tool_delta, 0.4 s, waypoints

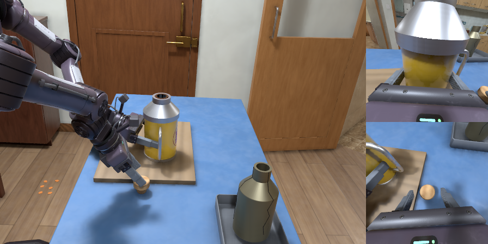R -95 547 746, 54 83 17, 29 0 -96, 70. L -44 530 924, 96 21 -16, -17 0 -99, 102. Base. Camera 613, 2 46 89, 100 -5 0

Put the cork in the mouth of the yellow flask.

R492500525500500500500 L500500500500500500490 B500500500
